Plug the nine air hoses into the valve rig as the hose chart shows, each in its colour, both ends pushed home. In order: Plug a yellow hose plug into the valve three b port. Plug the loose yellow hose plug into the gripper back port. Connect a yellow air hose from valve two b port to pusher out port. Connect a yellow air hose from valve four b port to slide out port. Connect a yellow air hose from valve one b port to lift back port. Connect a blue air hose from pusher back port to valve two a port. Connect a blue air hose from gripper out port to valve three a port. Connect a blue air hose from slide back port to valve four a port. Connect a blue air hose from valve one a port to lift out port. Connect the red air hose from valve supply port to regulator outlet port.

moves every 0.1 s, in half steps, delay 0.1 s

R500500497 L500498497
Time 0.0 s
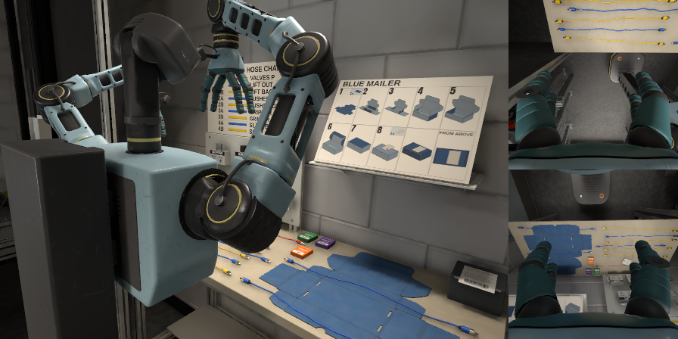C511 R483504443500600500425500566112t519434631i519566631m481566631r481434631e523486389 L409527525500600500575500434112t519566631i519434631m481434631r481566631e362505474

R500496497 L500496497
R502490496e499490501 L500488497e500490500
R502478496e500478500 L502478496e500478500
R500466494e501466501 L500464494e499466501
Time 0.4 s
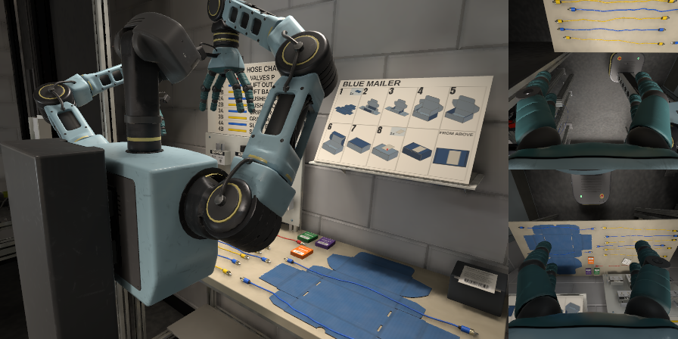C511 R483503444500600500425501566112t519434631i519566631m481566631r481434631e522485389 L409526525500600499575500434112t519566631i519434631m481434631r481566631e362504474

R500454494e499456501 L500454494e500456500
R499444496e496450504 L499444496e503448500
R500438497e493448504 L500438497e506442500
R500440497e494446503 L500438497e504444502
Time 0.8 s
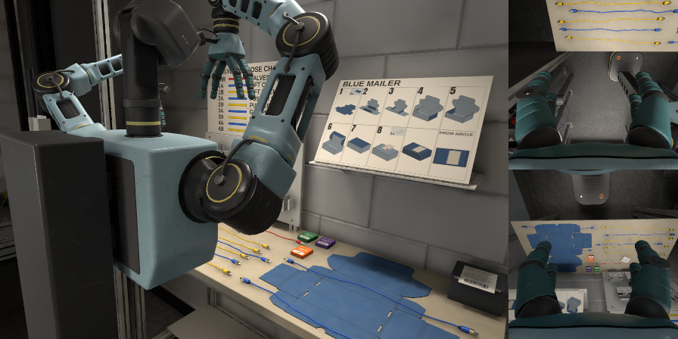C511 R483494443500600500425500566112t519434631i519566631m481566631r481434631e522478389 L409518525500600500575500434112t519566631i519434631m481434631r481566631e362497474

R502446496e499448501 L502444496e501446501
R502446496e497446500 L502444496e501448501
R500448494e499450501 L502448496e500450500
R499448496e499450501 L500446497e501450501
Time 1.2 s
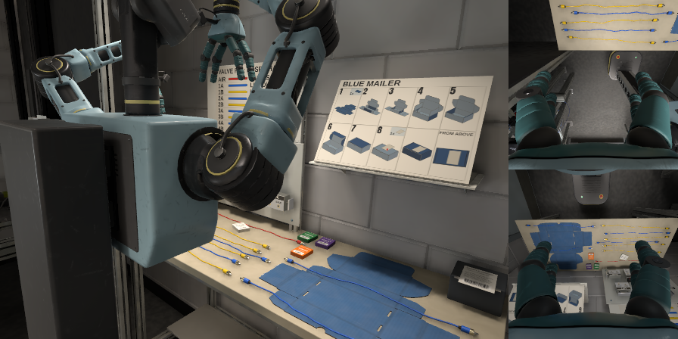C511 R483484444500600500425500566112t519434631i519566631m481566631r481434631e522468389 L409508525500600499575500434112t519566631i519434631m481434631r481566631e363487474

R499448496e499450501 L499446496e500448500
R500450497e500450503 L499448496e500450500
R502448496e499450501 L499448496e500450500
R502448496e497448500 L502448496e501450501
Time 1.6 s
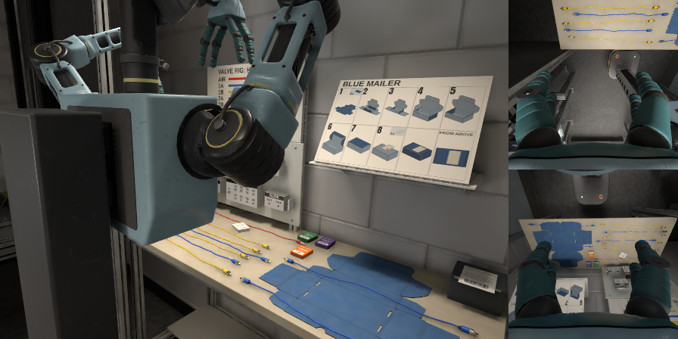C511 R483475444500600500425501566112t519434631i519566631m481566631r481434631e521459390 L409498525500600499575500434112t519566631i519434631m481434631r481566631e363478474

R502448496e500450503 L502448496e501450501
R500450494e501450504 L502450496e500450500
R499448496e499448501 L500446497e500448500
R499448496e499448501 L500446497e500448500
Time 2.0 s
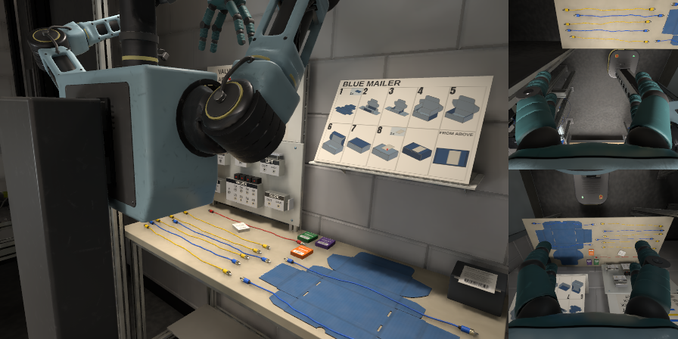C511 R483466443500600500425500566112t519434631i519566631m481566631r481434631e522450389 L409489525500600499575500434112t519566631i519434631m481434631r481566631e363468474

R499448496e499448501 L499446496e500448500
R500448494e500450503 L500448494e500450500
R502448496e500450503 L500448494e500450500
R502448496e500450503 L502448496e501448501
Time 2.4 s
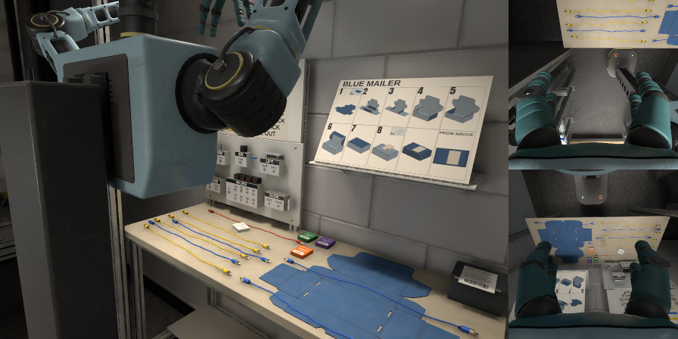C511 R483456443500600500425501566112t519434631i519566631m481566631r481434631e522441389 L409480525500600499575500434112t519566631i519434631m481434631r481566631e363459474

R502450496e501450501 L500450497e499450501
R502458496e506450500 L500456497e497454503
R500468494e506460500 L499468496e496464501
R499482496e503476500 L500480494e497478503
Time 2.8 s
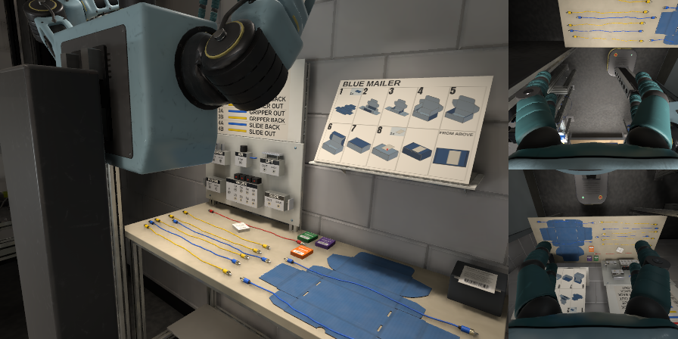C511 R483448444500600500425501566112t519434631i519566631m481566631r481434631e522432389 L409472525500600499575500434112t519566631i519434631m481434631r481566631e363450474

hold
hold
R502498496
hold
hold
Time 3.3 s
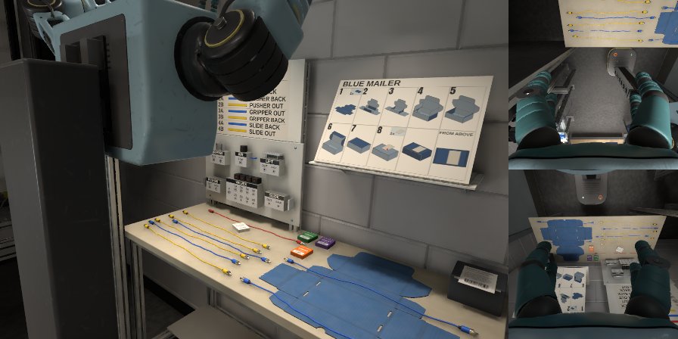C511 R483447444500600500425501566112t519434631i519566631m481566631r481434631e523429389 L409470525500600499575500433112t519566631i519434631m481434631r481566631e362448474

hold
L502498496
L510506499500500497500
L523518503499498490500
L541534505496496482500e498512510
L561550506492492472500e497518514
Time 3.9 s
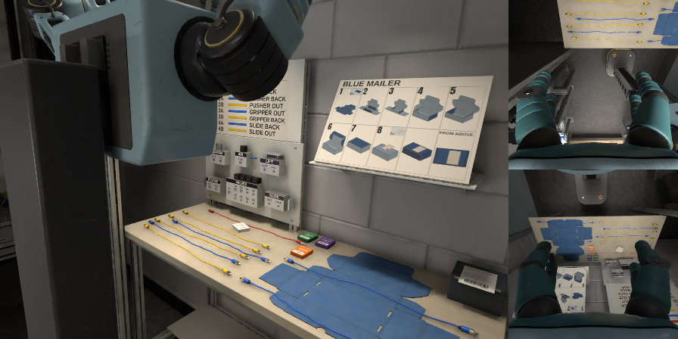C511 R483447443500600500425500566112t519434631i519566631m481566631r481434631e523429389 L410472526502600499575498434112t519566631i519434631m481434631r481566631e362448475

L582564505487488463500e497526520
L600574501481482454500e497536525
L619580495474474447500e495544530
L633580486466466438500e494552531
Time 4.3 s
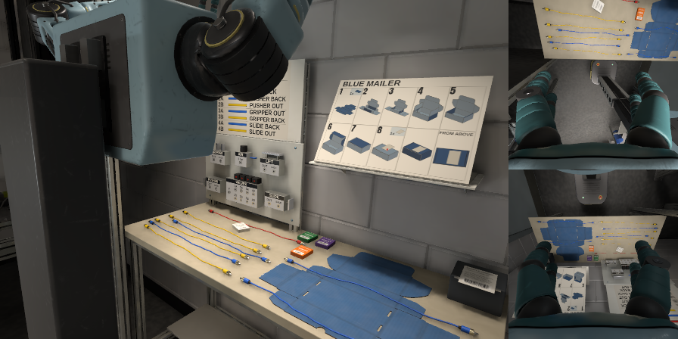C511 R483447444500600500425501566112t519434631i519566631m481566631r481434631e523429389 L424482527522597493577478440112t519566631i519434631m481434631r481566631e362452478

L643578480455456432500e492560532
L651570476444446429500e494566531
L649562474430434429500e494578531
L642556478414424433500e492584527
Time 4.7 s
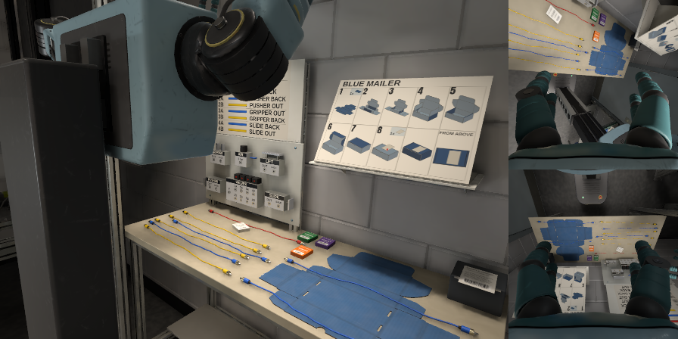C511 R483447444500600500425500566112t519434631i519566631m481566631r481434631e523428389 L450496524559578480572438470112t519566631i519434631m481434631r481566631e361461483

L631554486400414438500e497588525
L610562497387406445500e495592518
L589580509375398456500e500596514
L562596527368392463500
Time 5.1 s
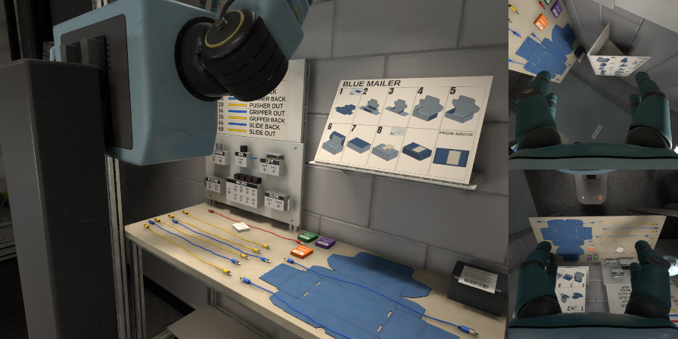C511 R483447444500600500425501566112t519434631i519566631m481566631r481434631e523429389 L474506522591538485541420544112t519566631i519434631m481434631r481566631e361475488

L533610555368386465500
L504628574371380471500
L477656566372378481500
L458686537370382491500
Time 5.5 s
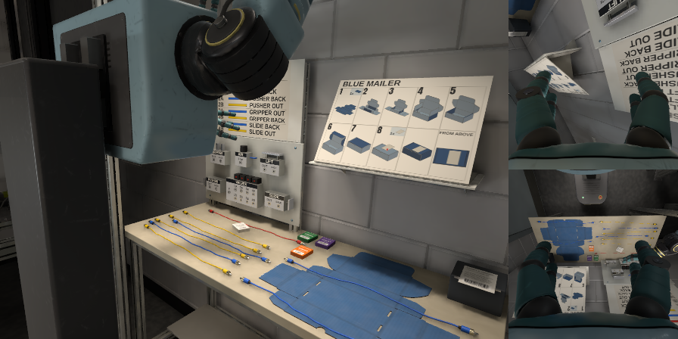C511 R483447443500600500425500566112t519434631i519566631m481566631r481434631e523428389 L482523532594521528476479595112t519566631i519434631m481434631r481566631e362494489

L443700501374386501500
L441684479384392505500e545632457
L447646465399398507500e559630452
L457612452415404509500e571622447
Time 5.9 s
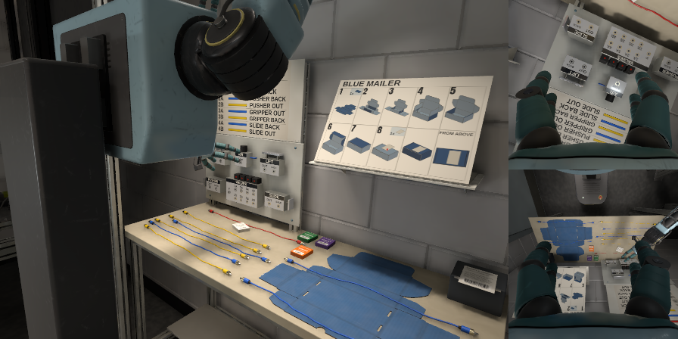C511 R483447444500600500425501566112t519434631i519566631m481566631r481434631e523428389 L473557538562553557422541547112t519566631i519434631m481434631r481566631e366517483

L463586438423412512500e579606447
L472572421427422514500e585592447
L478558407432432515500e583578448
L484546399436442517500e582564450
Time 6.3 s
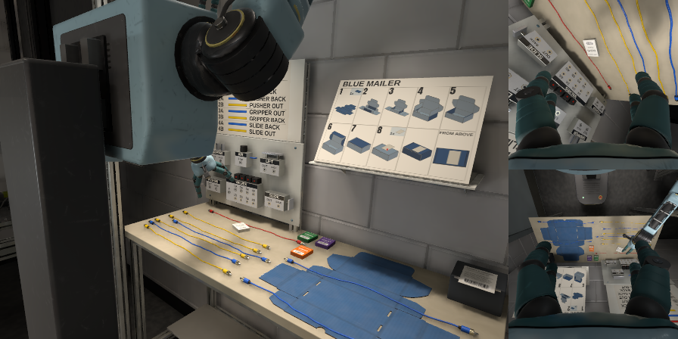C511 R483447443500600500425501566112t519434631i519566631m481566631r481434631e523429389 L465576528529583547413543478112t519566631i519434631m481434631r481566631e378537474

L487532396440450518500e576552452
L491520404449460518500e569540459
L495510414456468517500e562530466
L498504428464476515500e550522472
